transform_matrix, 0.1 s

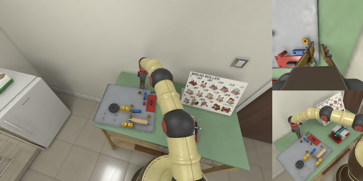R 823 77 60, -1 0 -100, 97 -24 -1, 26. Base. Camera 58 188 974, 61 -4 -79, -6 -100 0
matrix: 0.236 0.972 -0.006 0.823 0.972 -0.236 0.002 0.077 0.000 -0.006 -1.000 0.060; gripper: 0.026
base: 0.000 0.000 0.000

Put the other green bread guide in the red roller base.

matrix: 0.236 0.972 -0.007 0.824 0.972 -0.236 0.001 0.077 -0.001 -0.007 -1.000 0.054
